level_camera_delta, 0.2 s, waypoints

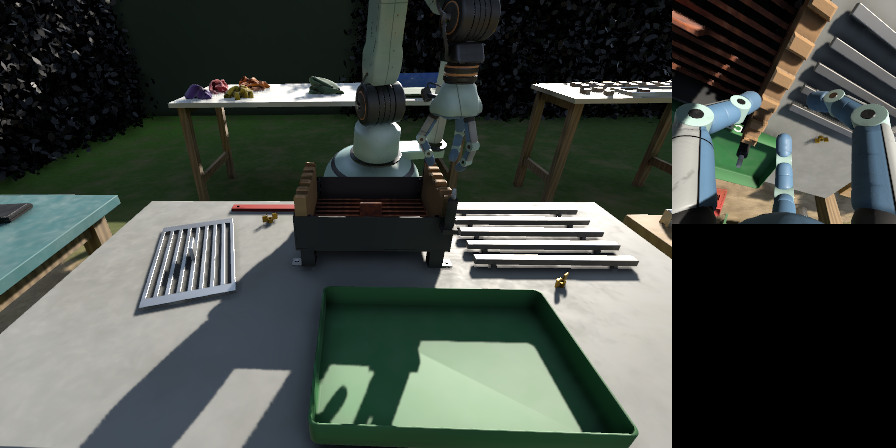R 226 244 680, 0 100 0, 100 0 -8, 51, tips 0 -33 147, 29 17 147, -29 17 147. Base. Camera 451, -1 50 87, 100 2 0

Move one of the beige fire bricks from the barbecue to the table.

R496512502500496500500t500500500i501500500m500500500 B500500500
